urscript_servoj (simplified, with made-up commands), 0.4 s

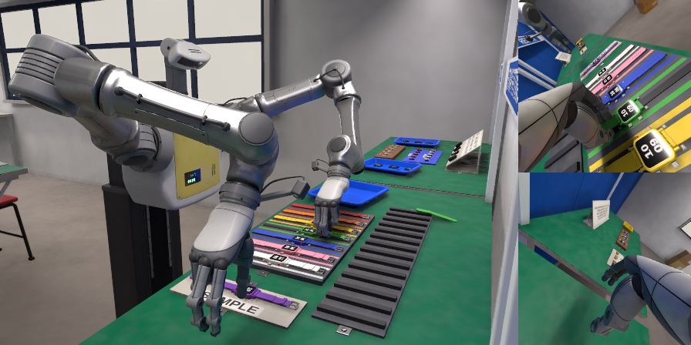R joints 116 84 -124 95 -99 88 -63, 554 -513 109, 0 0 -100, 0 -100 0, 77, tips 11 4 134, 26 98 136, 7 98 136, -11 43 71. L joints 108 54 -127 113 -20 14 99, 516 38 18, 9 -3 -100, 2 100 -3, 16, tips 16 -34 134, 26 -66 135, 7 -66 135, -12 -47 60. Torso joints 571. Base. Camera 851 -956 444, -47 85 -24, 88 48 -1
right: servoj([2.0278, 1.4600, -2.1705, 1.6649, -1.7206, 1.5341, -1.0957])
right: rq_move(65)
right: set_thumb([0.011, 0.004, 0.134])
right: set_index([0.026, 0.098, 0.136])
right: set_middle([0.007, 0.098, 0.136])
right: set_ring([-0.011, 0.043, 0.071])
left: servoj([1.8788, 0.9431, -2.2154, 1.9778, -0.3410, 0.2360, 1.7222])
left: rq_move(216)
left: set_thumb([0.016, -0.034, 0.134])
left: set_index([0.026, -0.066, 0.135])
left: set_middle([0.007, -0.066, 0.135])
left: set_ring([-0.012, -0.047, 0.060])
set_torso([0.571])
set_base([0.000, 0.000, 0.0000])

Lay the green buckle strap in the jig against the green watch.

right: rq_move(64)
right: set_thumb([0.012, 0.005, 0.134])
right: set_ring([-0.011, 0.044, 0.071])
left: servoj([1.8827, 0.9419, -2.2161, 1.9788, -0.3397, 0.2360, 1.7244])
left: rq_move(209)
left: set_thumb([0.016, -0.032, 0.133])
left: set_index([0.026, -0.068, 0.135])
left: set_middle([0.007, -0.067, 0.135])
left: set_ring([-0.011, -0.046, 0.060])
set_base([0.000, 0.000, -0.0001])
